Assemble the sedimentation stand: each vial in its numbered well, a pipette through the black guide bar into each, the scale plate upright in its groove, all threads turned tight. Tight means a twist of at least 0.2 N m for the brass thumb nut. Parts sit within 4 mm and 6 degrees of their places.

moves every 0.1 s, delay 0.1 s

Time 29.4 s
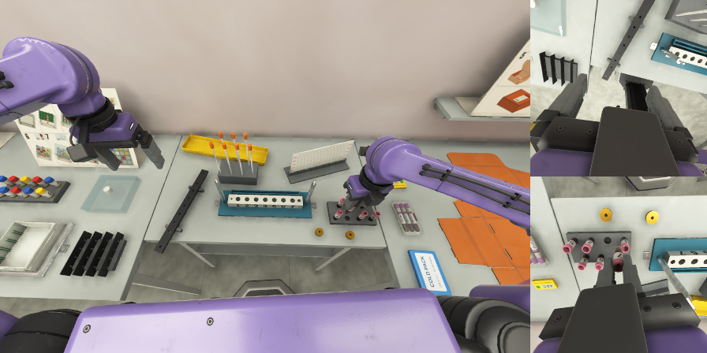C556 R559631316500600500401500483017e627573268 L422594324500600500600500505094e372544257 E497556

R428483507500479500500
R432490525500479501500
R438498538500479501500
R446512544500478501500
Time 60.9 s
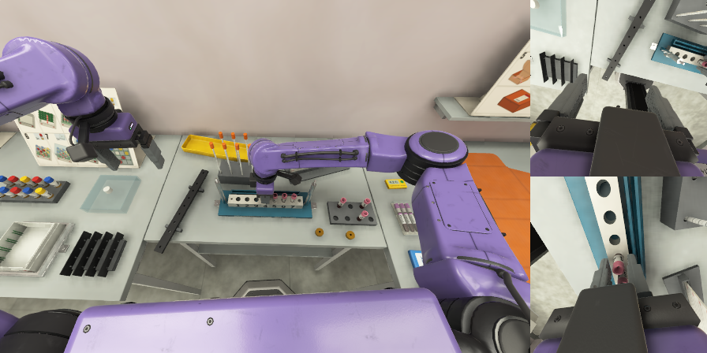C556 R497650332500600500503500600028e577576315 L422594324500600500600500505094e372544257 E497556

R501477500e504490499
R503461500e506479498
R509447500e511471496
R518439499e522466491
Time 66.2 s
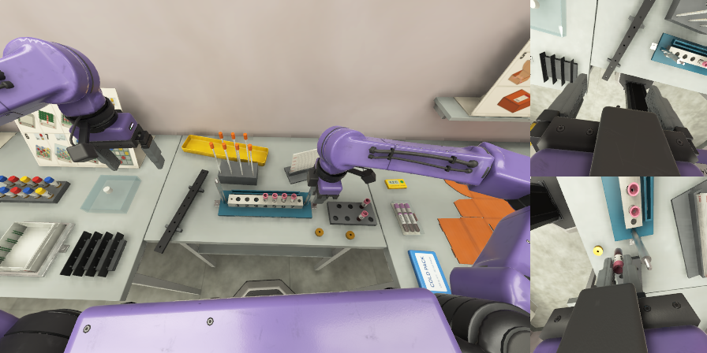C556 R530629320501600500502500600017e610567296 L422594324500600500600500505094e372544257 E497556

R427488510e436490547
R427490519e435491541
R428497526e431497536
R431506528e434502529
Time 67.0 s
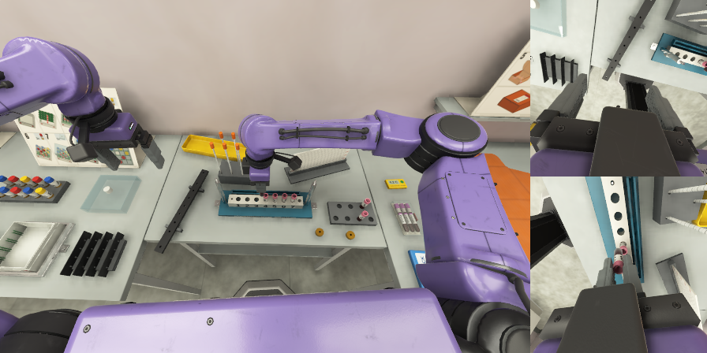C556 R492633331501600499502501600017e573568316 L422594324500600500600500505094e372544257 E497556

R492532505
R497522503
R500514501
hold
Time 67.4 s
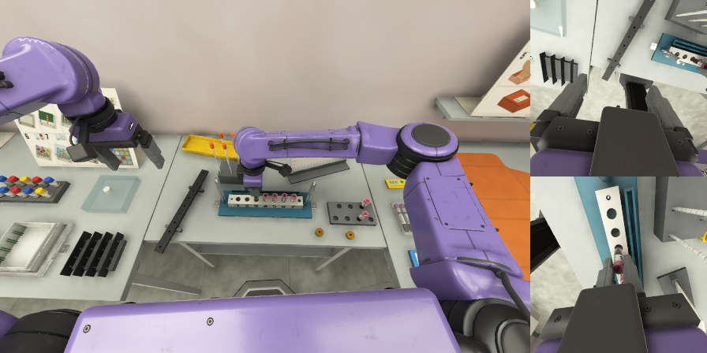C556 R489640332500600500503500600017e571573316 L422594324500600500600500505094e372544257 E497556

hold
hold
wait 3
R500501501
R500503501
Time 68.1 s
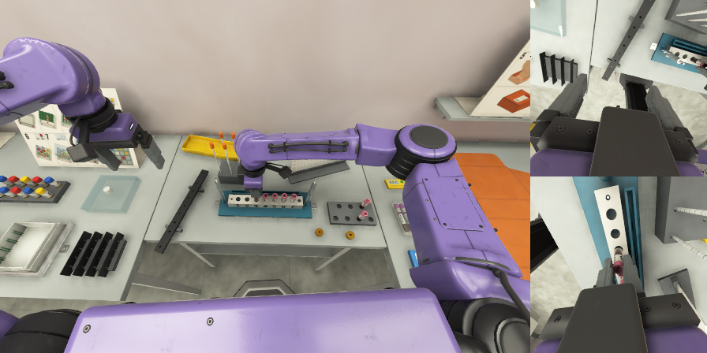C556 R489642332500600500502500600017e571574316 L422594324500600500600500505094e372544257 E497556

R500505501
R500507500
R501507500
R501507500
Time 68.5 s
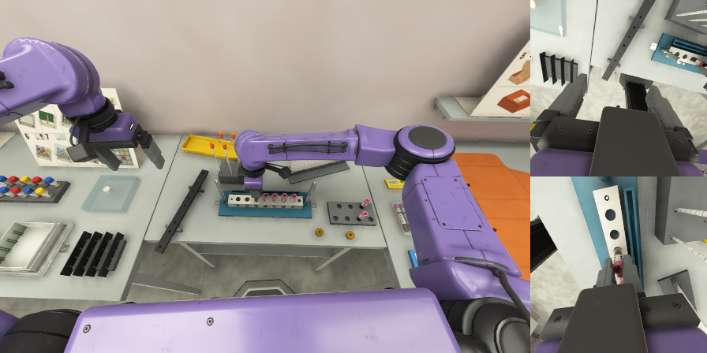C556 R489643332500600500502500600017e570574316 L422594324500600500600500505094e372544257 E497556

R500507500
R500507500
R500507500
R500507500
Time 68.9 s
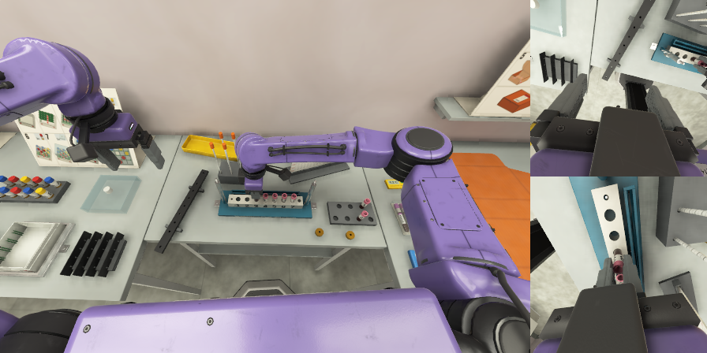C556 R489646332500600500502500600017e570575316 L422594324500600500600500505094e372544257 E497556

R500507500
R500507500
R500506500
R500506500
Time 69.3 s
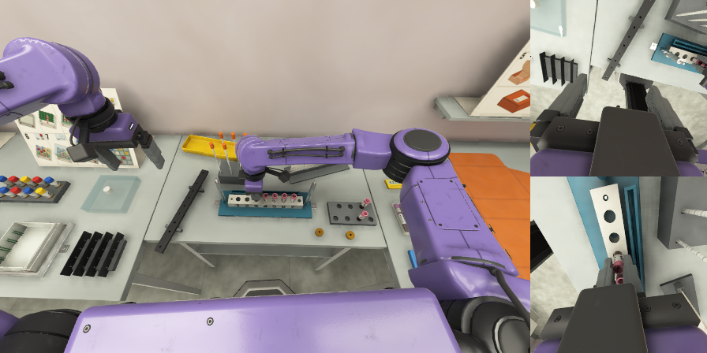C556 R489648332500600500502500600017e570576316 L422594324500600500600500505094e372544257 E497556

R500506500e499506500
R500505500e499505500
Re500504500
hold
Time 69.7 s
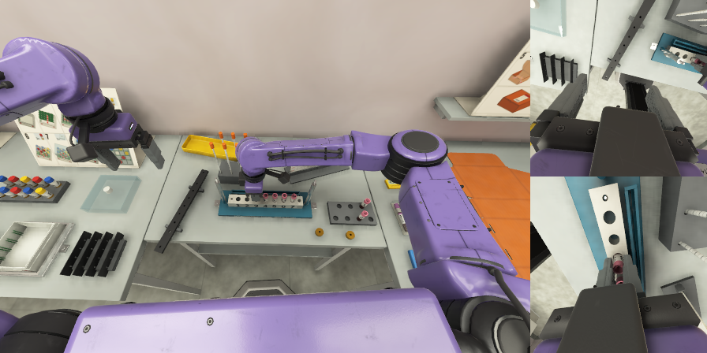C556 R489649332500600500502500600017e570577316 L422594324500600500600500505094e372544257 E497556

hold
hold
hold
R501501500500500500511
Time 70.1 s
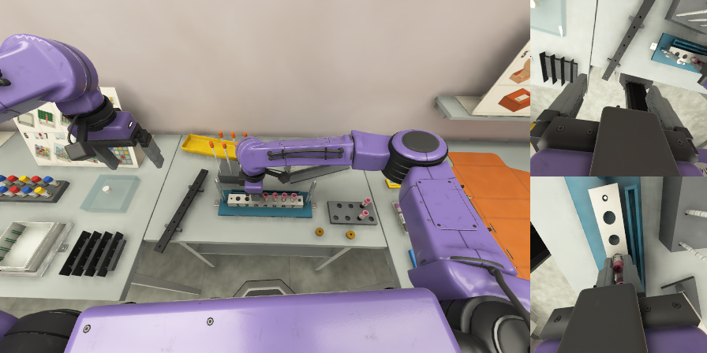C556 R489649332500600500502500600017e570577316 L422593324500600500600500505094e372544257 E497556

hold
hold
hold
R500499499
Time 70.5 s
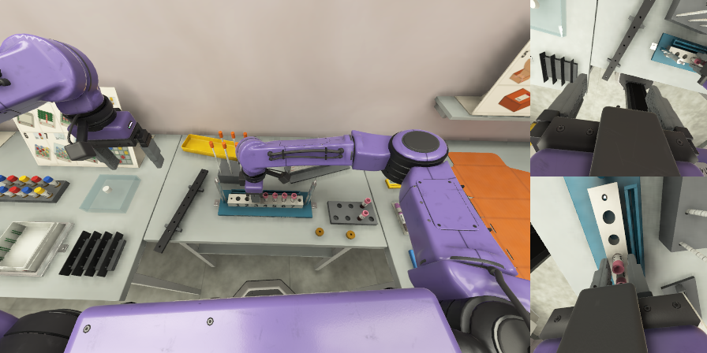C556 R489649332500600500502500600028e570577316 L422593324500600500600500505094e372544257 E497556

R500493500
R501486499
R506475497e508486499
R514468493e516483497
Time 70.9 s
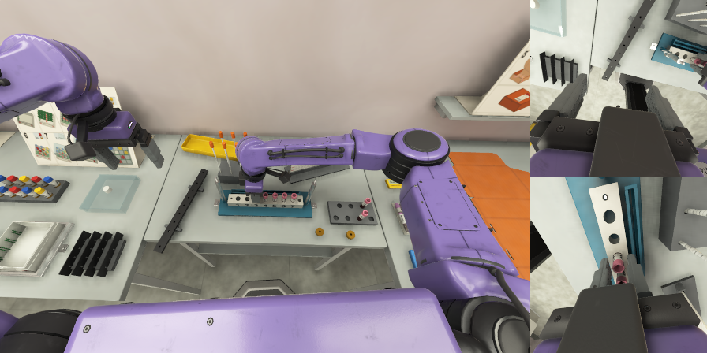C556 R490647332500600500503500600028e571575316 L422593324500600500600500505094e372544257 E497556

R530468484e533483492
R546474476500500500503
R559484469
R566491466e567491471
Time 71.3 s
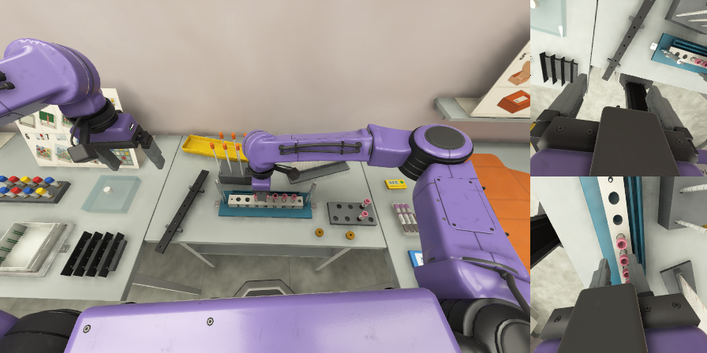C556 R499639328500600500502500600031e584571313 L422594324500600500600500505094e372544257 E497556

R569495466e569496464
R571497467e567501457
R572497471e566503449
R574498477e564505441
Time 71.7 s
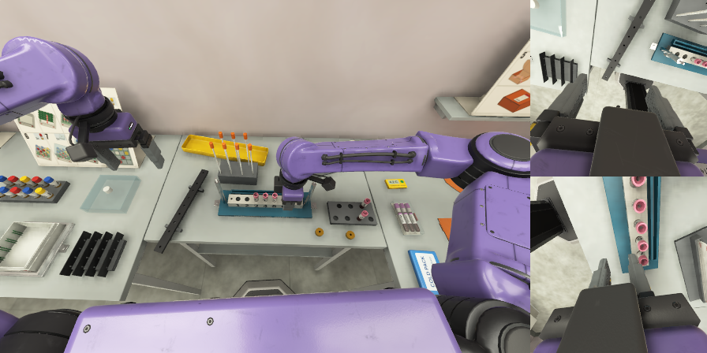C556 R519636318499600500502500600031e604570301 L422594324500600500600500505094e372544257 E497556

R576498484e560506433
R577498492e553507428
R578499498
R578499503
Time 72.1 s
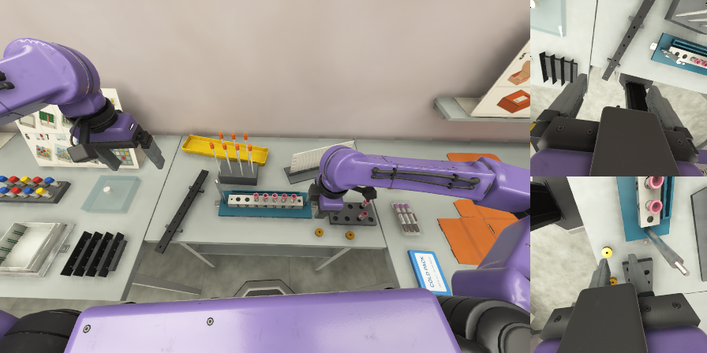C556 R542636314499600500502500600031e622572280 L422594324500600500600500505094e371544257 E497556

R577500506
R575503508
R567510507
R555518506
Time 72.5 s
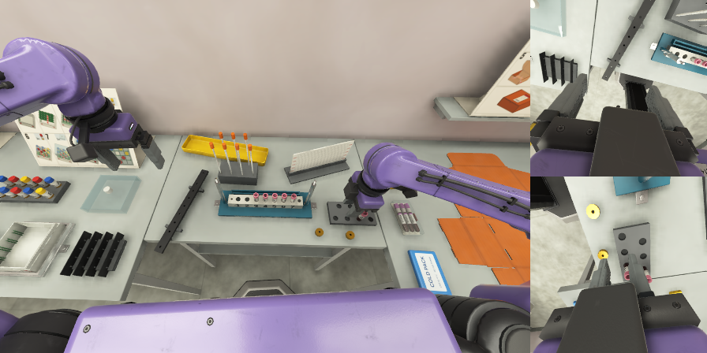C556 R565636316499600500502500600031e630574259 L422594324500600500600500505094e372544257 E497556

R537523504
R522524503
R510518501
R504512500
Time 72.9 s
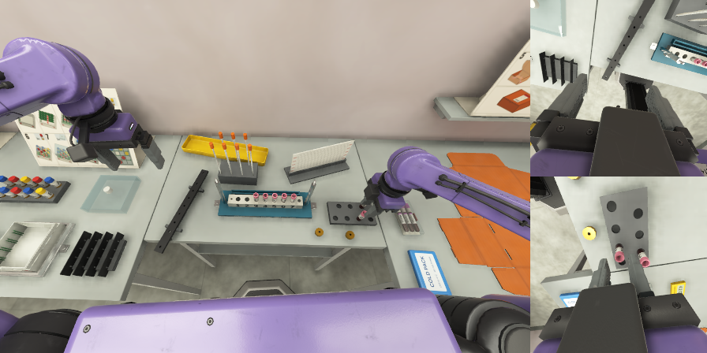C556 R576641317499600500502500600031e630575254 L422594324500600500600500505094e371544257 E497556

hold
hold
hold
hold
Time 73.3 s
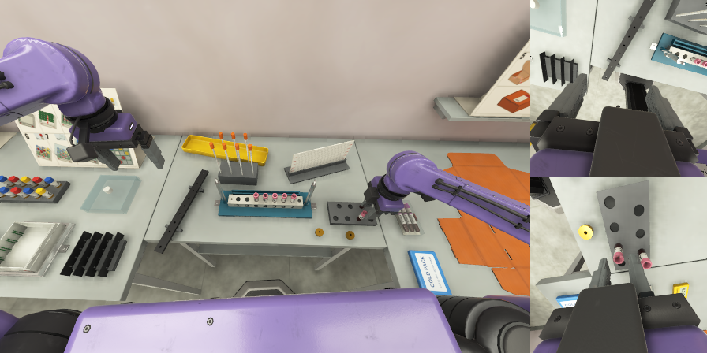C556 R578644317500600500502500600031e631576253 L422594324500600500600500505094e372544257 E497556

R500505500
R500511500
R500517500
R500520501
R500516500
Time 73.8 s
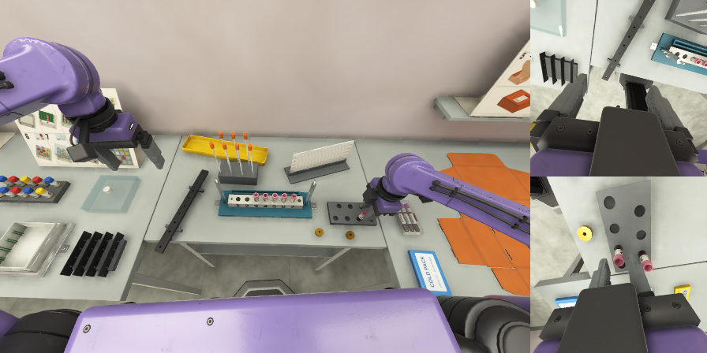C556 R578648317500600500502500600031e631576254 L422594324500600500600500505094e372544257 E497556

R500511500
hold
hold
hold
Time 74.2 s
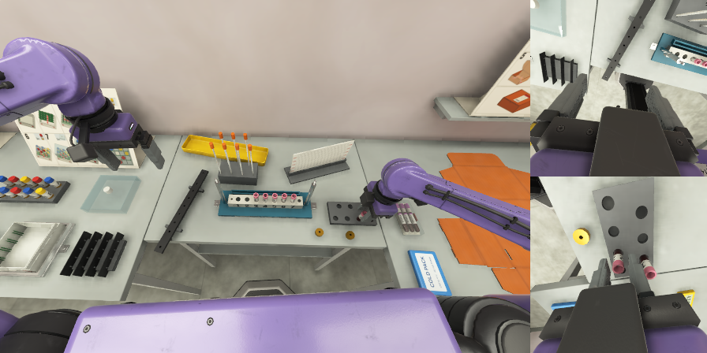C556 R578651317500600500502500600031e630576255 L422594324500600500600500505094e372544257 E497556

R500500500500500500482
hold
hold
hold
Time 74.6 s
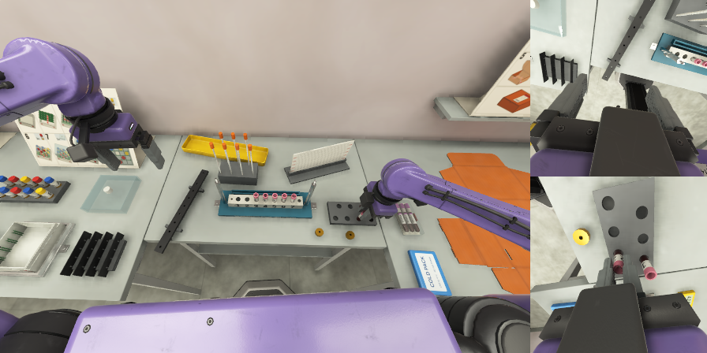C556 R578651317500600500502500600017e630576255 L422594324500600500600500505094e372544257 E497556

R500499500
R500494500500500500495
R498486500
R491474499
R481464498
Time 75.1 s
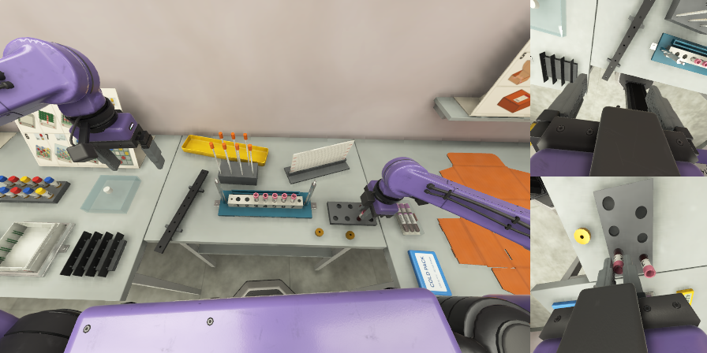C556 R577648317500600500502500600017e630576255 L422594324500600500600500505094e372544257 E497556

R464462495
R448465494
R436471493500500500500
R430476492e482490559
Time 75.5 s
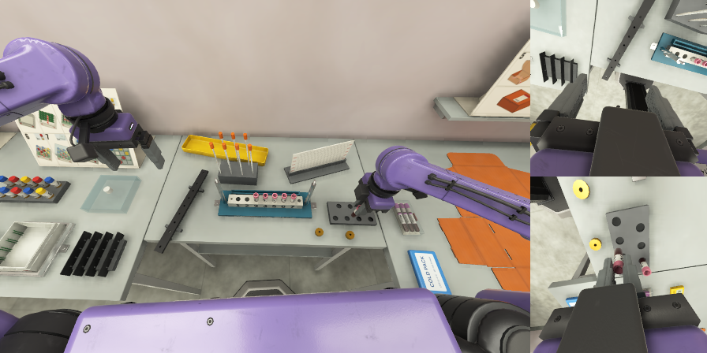C556 R564637316500600500503500600017e629574263 L422594324500600500600500505094e372544257 E497556

R427479492e474489565
R426481491
R426482494
R425482499
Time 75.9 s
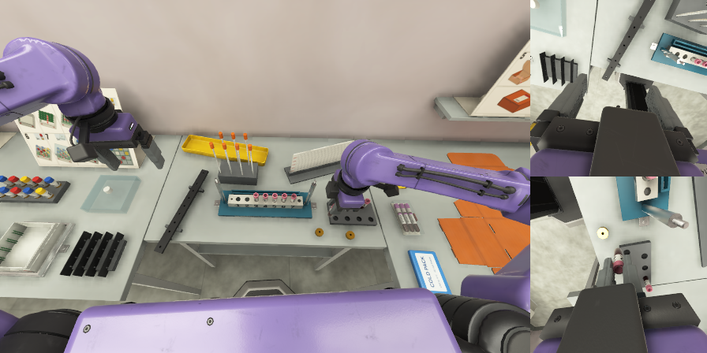C556 R541631313501600500502500600017e620569284 L422594324500600500600500505094e372544257 E497556

R426482506e442480563
R426481512e437481557
R427481519e436483549
R428482524e434486542
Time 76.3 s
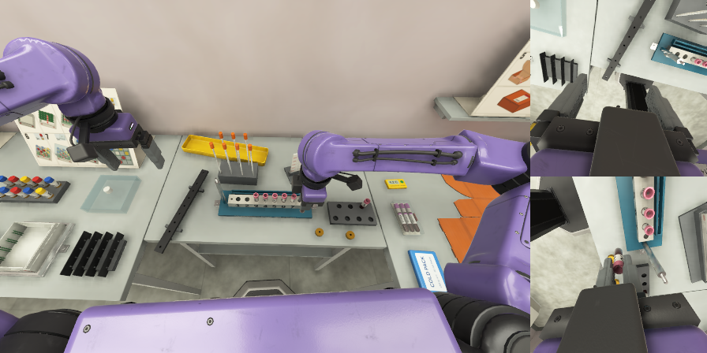C556 R519625316501600500502500600017e601563302 L422594324500600500600500505094e372544257 E497556

R429486529e432491536
R430492531e432496530
R431503532e432503525
R434515531e436512520
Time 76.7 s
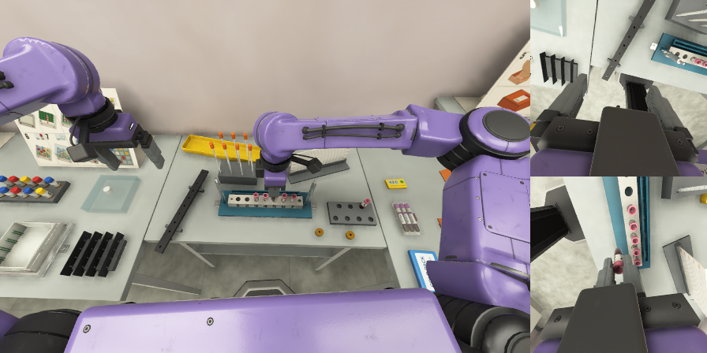C556 R498622324501600499502501600017e580560313 L422594324500600500600500505094e372544257 E497556

R445530526e445520515
R458542521e456529511
R473546514
R486543509
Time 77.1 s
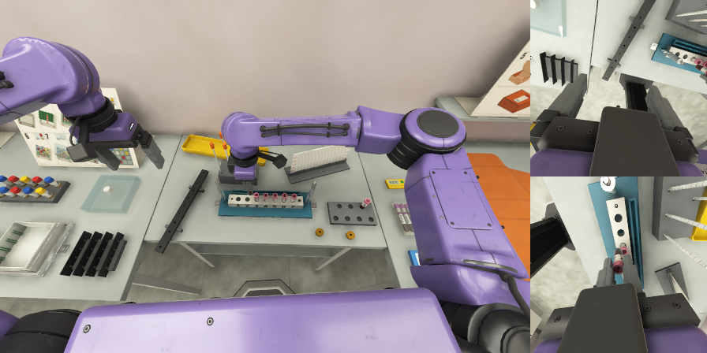C556 R483632331501600499503501600017e565567317 L422594324500600500600500505094e372544257 E497556

R494534505
R498524502
R500515501
hold
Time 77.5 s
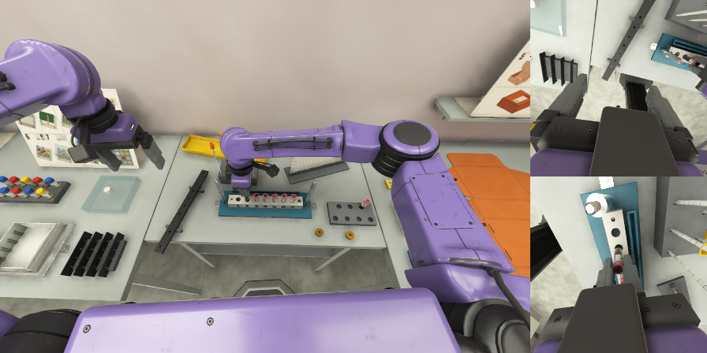C556 R481641332500600500503500600017e562572317 L422594324500600500600500505094e372544257 E497556

hold
hold
hold
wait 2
R500501501
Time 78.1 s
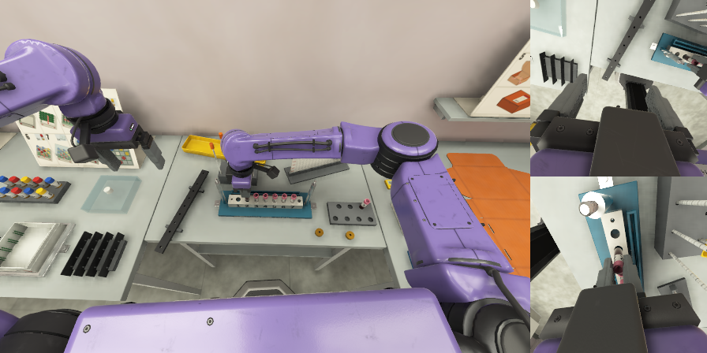C556 R481642332500600500503500600017e563573317 L422594324500600500600500505094e372544257 E497556

R501503501
R501505501
R500507500
R500507500
R500507500e500507500
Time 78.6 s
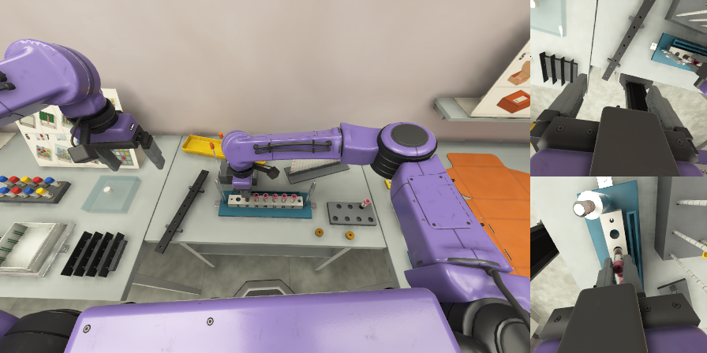C556 R481644333500600500503500600017e562574317 L422594324500600500600500505094e372544257 E497556

R500507500
R500507500
R500506500
R500507500
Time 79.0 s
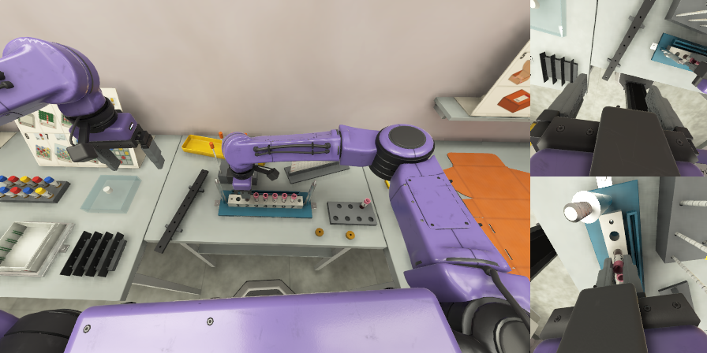C556 R481645333500600500503500600017e562575317 L422594324500600500600500505094e372544257 E497556

R501507500
R501507500
R501507500
R500507500
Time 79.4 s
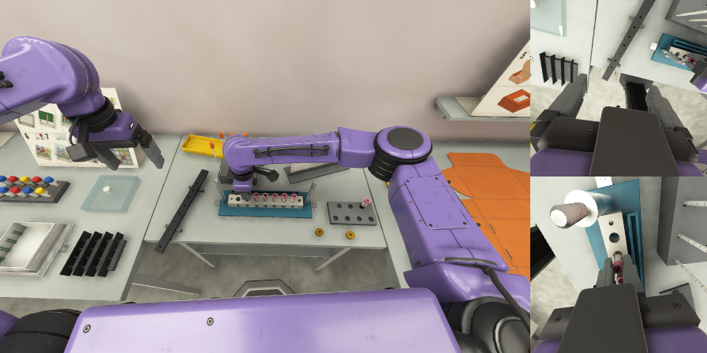C556 R481647333500600500502500600017e562576317 L422594324500600500600500505094e372544257 E497556

R500506500
R500505500
hold
R500501500
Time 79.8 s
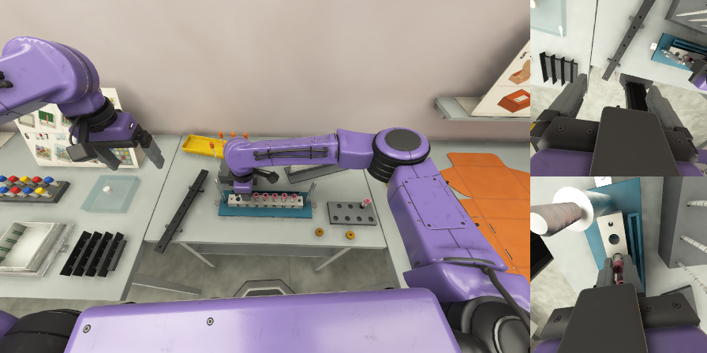C556 R481649333500600500503500600017e562577317 L422594324500600500600500505094e372544257 E497556

hold
hold
R500500500500500500511
hold
hold
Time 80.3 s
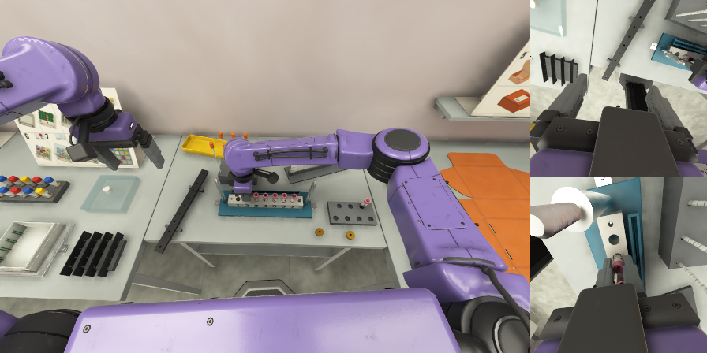C556 R481649333500600500503500600028e562577317 L422594324500600500600500505094e372544257 E497556

hold
R500497500
R500490500
R504481499e506490500
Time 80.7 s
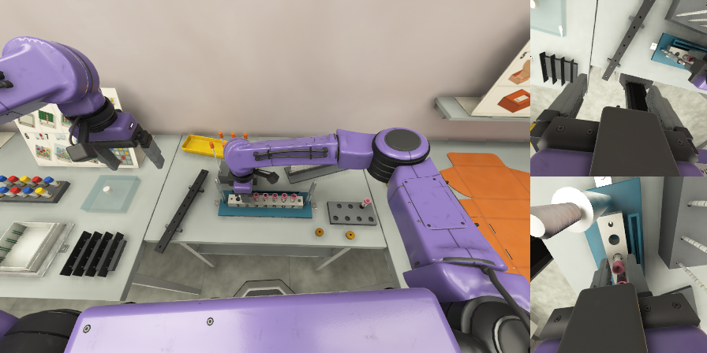C556 R481649333500600500503500600028e562577317 L422594324500600500600500505094e372544257 E497556

R510470496e513485499
R524468492e527483497
R542471486e544483493
R558480482500500500503e560485487
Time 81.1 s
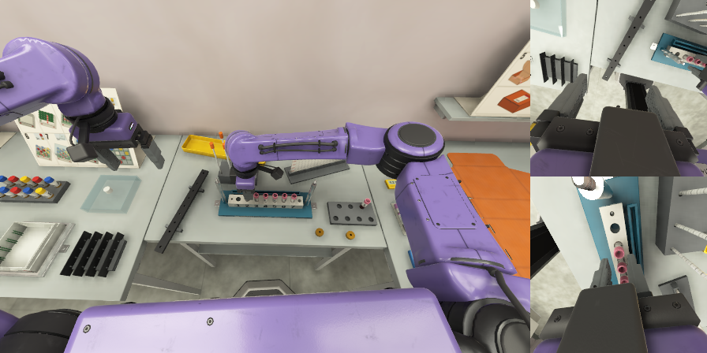C556 R487640331500600500503500600028e569572317 L422594324500600500600500505094e372544257 E497556

R569488478e567490481
R573494476e572494474
R574496476e570497468
R575498477e569501461
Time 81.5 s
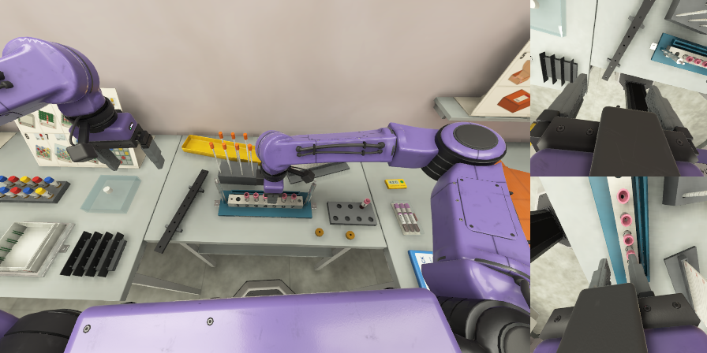C556 R508637324499600501503499600031e590569310 L422594324500600500600500505094e372544257 E497556

R576498480e569502453
R577499485e566504446
R578499491e561504440
R578499498e554507437
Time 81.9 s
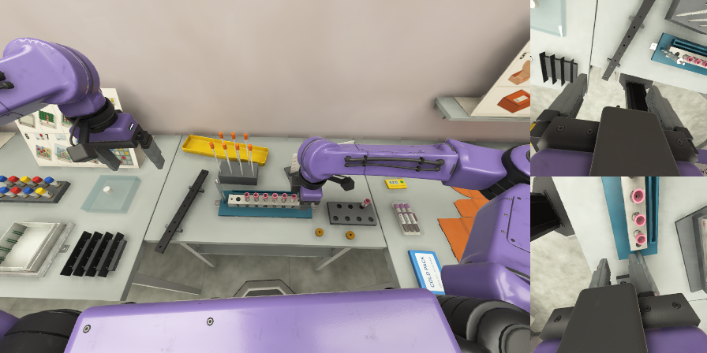C556 R531636320499600501503499600031e611570295 L422594324500600500600500505094e372544257 E497556

R578498504e547507435
R577498509e537507438
R577498513e530507441
R577499515
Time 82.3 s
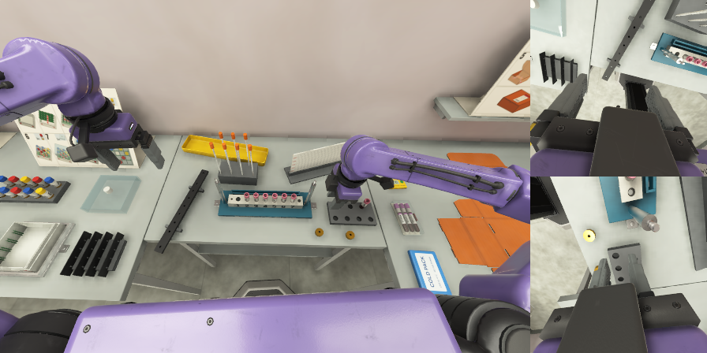C556 R554635322499600501502500600031e624572275 L422594324500600500600500505094e372544257 E497556

R577501516
R572507515
R562515512
R546521509
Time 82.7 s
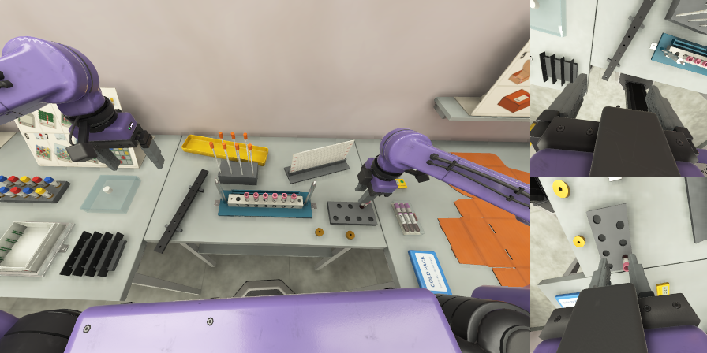C556 R576636327499600500503500600031e629574262 L422594324500600500600500505094e372544257 E497556

R529525505
R515521503
R506515501
hold
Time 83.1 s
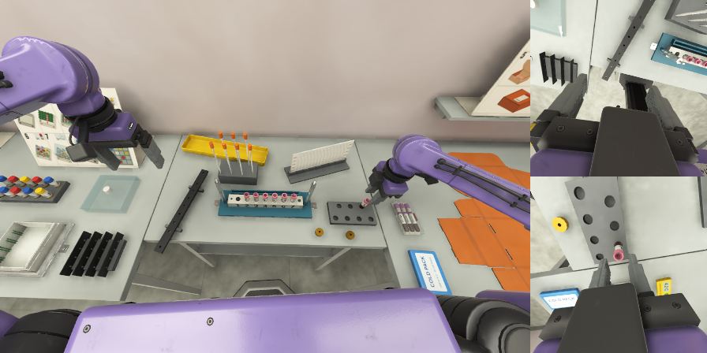C556 R584643328500600500502500600031e630575259 L422594324500600500600500505094e372544257 E497556

hold
R500501500
hold
hold
R500506500
